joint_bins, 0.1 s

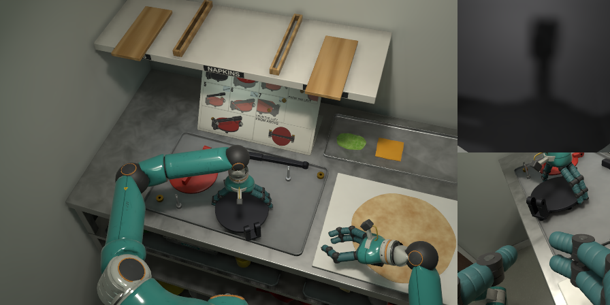R joints 59 47 -20 96 115 -82 56, 458 -68 193, -15 87 -47, 97 5 -23, 28, tips 0 -23 145, 12 22 147, -12 22 147. L joints 72 63 -57 95 84 -91 -9, 496 271 20, -1 -1 -100, -59 81 0, 126, tips 0 87 137, 12 -92 135, -12 -88 138. Torso joints 474. Base. Camera -140 -324 1374, 45 44 -78, 63 -77 -7

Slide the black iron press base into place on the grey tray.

128 128 128 128 128 128 128 57 128 128 128 128 128 128 128 128 128 128 128 128 126 128 128 110 255 128 127 128 128 130 129 128 128 128 128 128 128 128
